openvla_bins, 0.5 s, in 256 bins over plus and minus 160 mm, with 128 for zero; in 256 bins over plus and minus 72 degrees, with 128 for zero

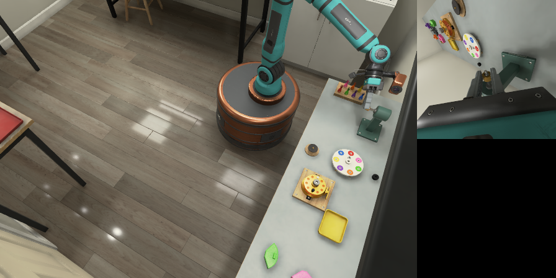R 713 -147 1253, -13 98 16, 35 -11 93, 19. Base. Camera 1952, -3 -52 -85

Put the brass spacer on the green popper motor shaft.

137 132 125 128 128 128 0 128 128 128
